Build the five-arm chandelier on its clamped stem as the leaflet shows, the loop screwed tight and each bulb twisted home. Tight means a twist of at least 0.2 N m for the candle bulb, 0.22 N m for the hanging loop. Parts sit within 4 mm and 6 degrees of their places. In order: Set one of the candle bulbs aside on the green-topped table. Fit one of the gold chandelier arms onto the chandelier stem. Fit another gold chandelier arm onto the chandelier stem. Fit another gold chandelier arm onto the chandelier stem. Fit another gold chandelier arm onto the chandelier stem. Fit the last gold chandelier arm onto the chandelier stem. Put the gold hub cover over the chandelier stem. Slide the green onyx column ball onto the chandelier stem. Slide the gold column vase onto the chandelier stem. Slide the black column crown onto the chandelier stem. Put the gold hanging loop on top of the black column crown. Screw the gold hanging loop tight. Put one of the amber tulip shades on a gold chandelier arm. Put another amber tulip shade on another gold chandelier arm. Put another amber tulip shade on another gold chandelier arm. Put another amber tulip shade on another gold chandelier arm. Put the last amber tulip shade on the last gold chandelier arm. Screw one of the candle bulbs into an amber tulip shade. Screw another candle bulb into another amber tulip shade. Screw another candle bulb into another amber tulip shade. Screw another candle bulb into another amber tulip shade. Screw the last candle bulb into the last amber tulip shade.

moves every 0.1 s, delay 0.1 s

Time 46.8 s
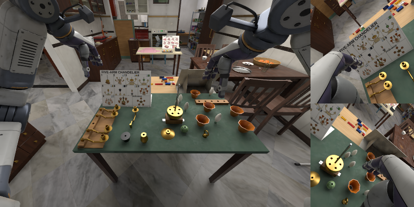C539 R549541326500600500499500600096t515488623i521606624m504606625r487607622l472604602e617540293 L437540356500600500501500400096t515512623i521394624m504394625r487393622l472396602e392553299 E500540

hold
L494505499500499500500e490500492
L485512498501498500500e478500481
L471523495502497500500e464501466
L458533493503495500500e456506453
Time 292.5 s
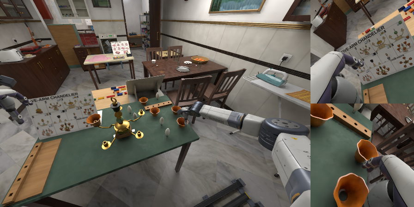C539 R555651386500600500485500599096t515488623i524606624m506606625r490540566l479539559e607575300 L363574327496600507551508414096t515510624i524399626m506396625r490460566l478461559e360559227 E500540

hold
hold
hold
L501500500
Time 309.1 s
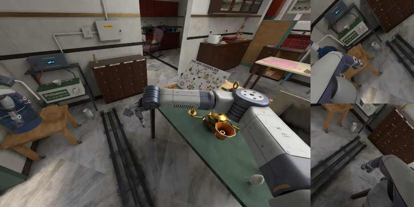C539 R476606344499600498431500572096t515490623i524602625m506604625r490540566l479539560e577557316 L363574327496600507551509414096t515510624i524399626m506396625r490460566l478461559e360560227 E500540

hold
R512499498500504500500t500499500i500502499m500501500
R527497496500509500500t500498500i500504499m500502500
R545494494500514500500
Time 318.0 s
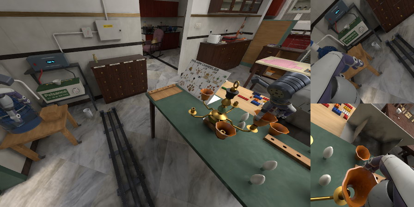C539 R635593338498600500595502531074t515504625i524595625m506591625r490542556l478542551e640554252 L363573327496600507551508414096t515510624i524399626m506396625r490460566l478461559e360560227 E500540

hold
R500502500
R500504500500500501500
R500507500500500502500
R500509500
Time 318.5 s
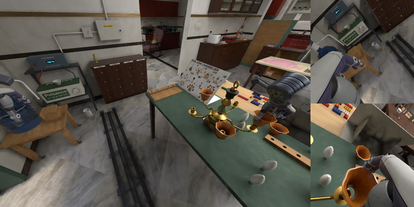C539 R635594338497600500595503531074t515504625i524595625m506591625r490542556l478542551e641555252 L363573327496600507551508414096t515510624i524399626m506396625r490460566l478461559e360560227 E500540

R500509500500500501500
R499506500
R499504500
R500503500
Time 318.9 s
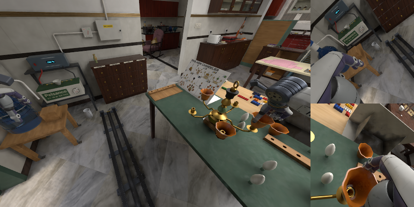C539 R634597338496600500595504531074t515504625i524595625m506591625r490542556l478542551e641555251 L363573327496600507551508414096t515510624i524399626m506396625r490460566l478461559e360560227 E500540

hold
hold
hold
hold
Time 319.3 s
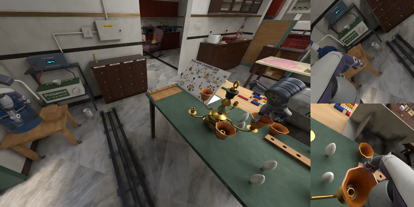C539 R635598338496600500595504531074t515504625i524595625m506591625r490542556l478542551e641555251 L363573327496600507551508414096t515510624i524399626m506396625r490460566l478461559e360560227 E500540

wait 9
R500503500
R499507500
R499512500
R500514500
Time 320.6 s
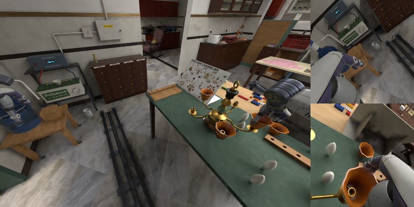C539 R634600338496600500595504531074t515504625i524595625m506591625r490542556l478542551e641556251 L363573327496600507551508414096t515510624i524399626m506396625r490460566l478461559e360560227 E500540

R500512500
R500508499t500509501i499494501m500496500r500501500
Rt500503500i500498500m500499500
Rt500499500i500501500m500501500r500499500
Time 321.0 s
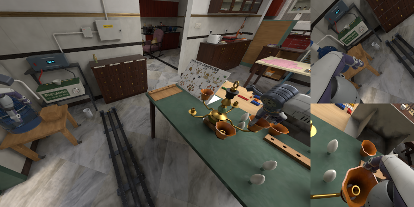C539 R635604338496600500595503531074t515504625i523595625m506591625r490543556l478542551e641556251 L363573327496600507551509414096t515510624i524399626m506396625r490460566l478461559e360560227 E500540

Rt500497500i500503500m500504500r500499500
Rt500495500i500505500m500506500
Rt501493500i500503501m500507500r500499504l500499504
Rt501494500i500503500l500499503
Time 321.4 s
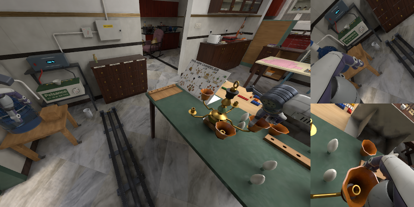C539 R634604338496600500595504531082t515500624i524599625m506594626r490542556l478542551e641556251 L363573327496600507551508414096t515510624i524399626m506396625r490460566l478461559e360560227 E500540

Rt500497500i500498500r500499507l501498506
Ri500500499l500499503
Rt500503501i500503499r500500505l501499505
Rt500509502i500502500m500497500r500500502l501500502
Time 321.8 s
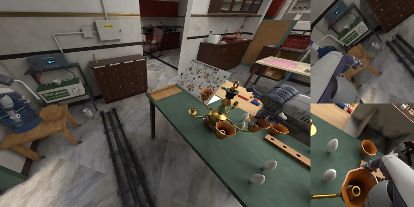C539 R634604338496600500595504531091t515494624i524599626m506599626r490540563l478540557e641556251 L363573327496600507551508414096t515510624i524399626m506396625r490460566l478461559e360560227 E500540

Rt501515502i500498501m500494500r500501498l501500499
Rt501514501i500494501m500493500r500500497
Rt500507501i500494502m500497500r500500498
Rt500501500i500498501m500502500r500500501l500500501
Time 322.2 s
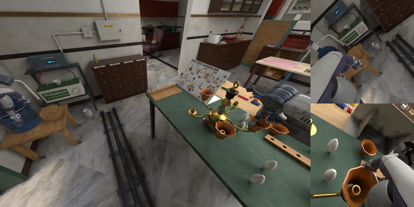C539 R634604338496600500595504531082t515500625i524603625m506593625r490541563l479539557e641556251 L363573327496600507551508414096t515510624i524399626m506396625r490460566l478461559e360560227 E500540

R500499501t500497500i500502499m500506500r500500502l500500502
R500497500t500496500i500503499m500507500r500500502
R500495500t500496500m500506500
R501490500t500496500m500506500r500500501
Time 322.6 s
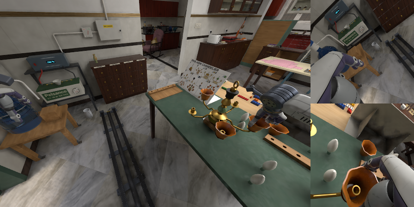C539 R634603338496600500595504531091t515495625i524604625m506599626r490541565l479539558e641556251 L363573327496600507551508414096t515510624i524399626m506396625r490460566l478461559e360560227 E500540

R504484501t500495499i500501500m500506500l500500501
R516478503500499500500t500494499
R531476507500497499500i500501500r500500501
R546478510500496499500e501493497 Le499500500
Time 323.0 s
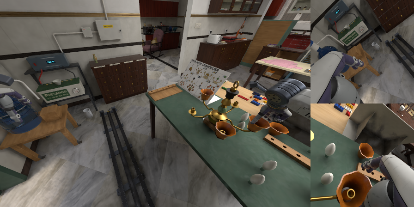C539 R639596339496600500595504532096t515489623i524604625m506605626r490540565l479539559e641555250 L363573327496600507551508414096t515510624i524399626m506396625r490460566l478461559e360560227 E500540

R554484512500496499500t500499500
R556494512501496499500m500501500
R552506511501495499500
R548519510501495498500
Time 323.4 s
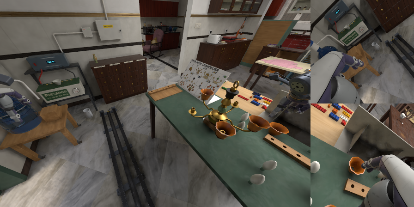C539 R661591344497600500593503538096t515488623i524605624m506606626r490540566l479539559e641554251 L363573327496600507551509414096t515510624i524399626m506396625r490460566l478461559e360560227 E500540

R545530510500495498500
R542541510500495498500
R540547510501495498500
R539550509501495499500
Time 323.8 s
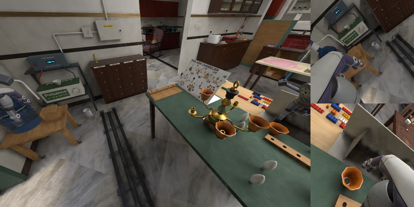C539 R680604348498600499589502545096t515488623i524605624m506606626r490540566l479539559e640557256 L363573327496600507551508414096t515510624i524399626m506396625r490460566l478461559e360560227 E500540

R537548508501496499500
R530539507501497498500
R521528505501497498500
R511515502
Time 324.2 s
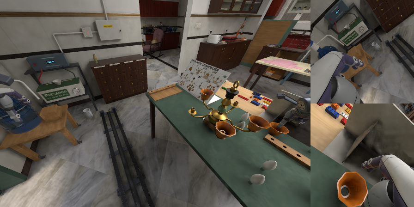C539 R693620351499600500587501549096t515487623i524605624m506606626r490540566l479539559e637561263 L363573327496600507551508414096t515510624i524399626m506396625r490460566l478461559e360560227 E500540

hold
hold
hold
R500505501
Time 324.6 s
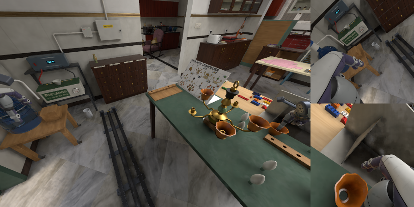C539 R696624351500600500586500551096t515487623i524605624m506606626r490540566l479539559e636563266 L363573327496600507551509414096t515510624i524399626m506396625r490460566l478461559e360560227 E500540

R500510501
R500516500
R500520500
R500517500
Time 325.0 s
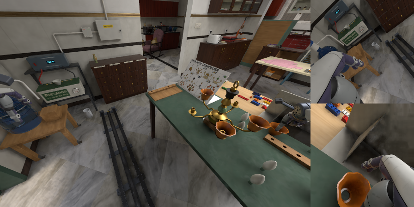C539 R696629351500600500586500551096t515487623i524605624m506606626r490540566l479539559e635565267 L363573327496600507551508414096t515510624i524399626m506396625r490460566l478461559e360560227 E500540

R500510500e499500505
hold
R500500500
hold
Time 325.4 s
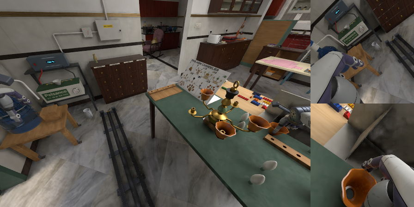C539 R696633351500600500586500551096t515487623i524605624m506606626r490540566l479539559e634565268 L363573327496600507551509414096t515510624i524399626m506396625r490460566l478461559e360560227 E500540

Rt500512502i499486501m500488500
hold
Rt500512501i500488500m500489500
Rt500504500i500502500m500489500
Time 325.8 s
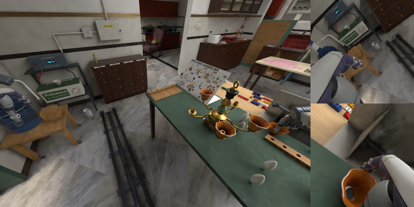C539 R696633351500600500586500551082t515497625i523593625m506596626r490540566l479539559e634565268 L363573327496600507551508414096t515510624i524399626m506396625r490460566l478461559e360560227 E500540

Rt501497500m500489500
Rt501501500i500496500m500501499
Rt500510501i500492500m500502499r500500498l500500499
Rt500518501i500491500m500500499r500500497l500500497
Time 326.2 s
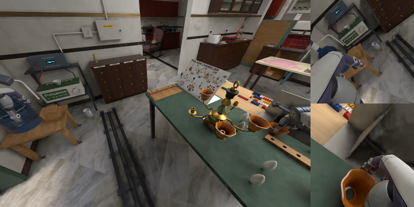C539 R696633351500600500586500551079t515497625i524592626m506590625r490540566l479539559e634565268 L363573327496600507551508414096t515510624i524399626m506396625r490460566l478461559e360560227 E500540

Rt500516501m500495500l501500497
Rt501515501i499490501m500493500r500500497
R500499500r500500497l501501498
R500496500l500500498
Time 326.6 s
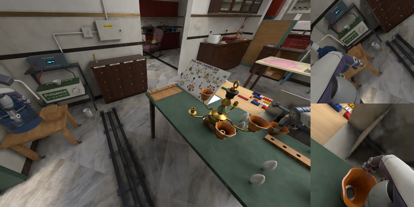C539 R696633351500600500586500551075t515501625i524592625m506590625r490540563l479539556e634565268 L363573327496600507551508414096t515510624i524399626m506396625r490460566l478461559e360560227 E500540

R500490500m500495500r500500497l500500498
R500483500l500500498
R499480500r500500497l500501498
R500482499
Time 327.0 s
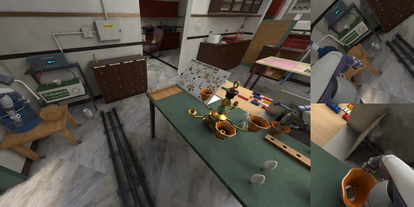C539 R696628351500600500586499551075t515501625i524592625m506589625r491540559l479540553e635563267 L363573327496600507551508414096t515510624i524399626m506396625r490460566l478461559e360560227 E500540

R500489499
Rr499501499l500501498
hold
hold
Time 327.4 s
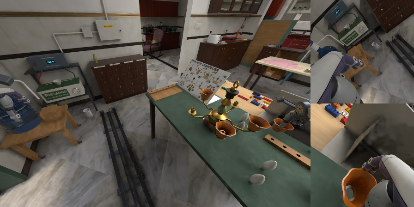C539 R696624351500600500586499551075t515501625i524592625m506589625r490541557l479541552e636562266 L363573327496600507551509414096t515510624i524399626m506396625r490460566l478461559e360560227 E500540

R491491506500498500500r500501499
R481481513500496500500
R469470520500493500500
R462463525499492500500
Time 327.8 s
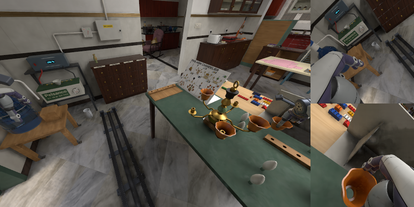C539 R690619355500600500584499554075t515501625i524592625m506589625r490542556l478541551e636560265 L363573327496600507551509414096t515510624i524399626m506396625r490460566l478461559e360560227 E500540

R458459527499491500500
R457459528500490501500
R457459528500490501500
R457459528500491500500
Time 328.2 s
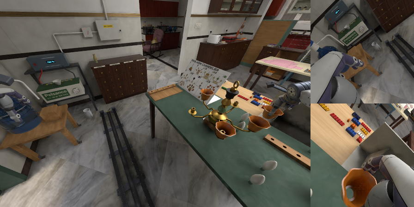C539 R673602366500600500576500565075t515501625i524592625m506589625r490542556l478541551e634556270 L363573327496600507551508414096t515510624i524399626m506396625r490460566l478461559e360560227 E500540

R457462528499491500500e490486520 Le500500501
R457468528499491500500e487486522
R455485529500490500500
R455503529500491500500
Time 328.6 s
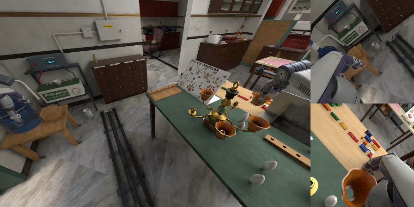C539 R654587378500600499567500575075t515501625i524592625m506589625r490542556l478541551e630551279 L363573327496600507551509414096t515510624i524399626m506396625r490460566l478461559e360560227 E500540

R463513525500493501500
R473515518500495501500
R486510509500497500500
hold
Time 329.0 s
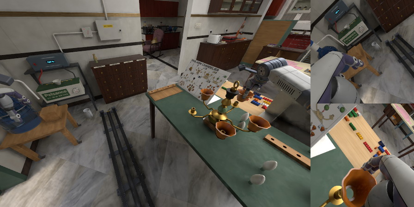C539 R640592387500600499559501581075t515501625i524592625m506589625r490542556l478541551e625553284 L363573326496600507551508414096t515510624i524399626m506396625r490460566l478461559e360560227 E500540

hold
hold
R501503500500500501500
R501507500
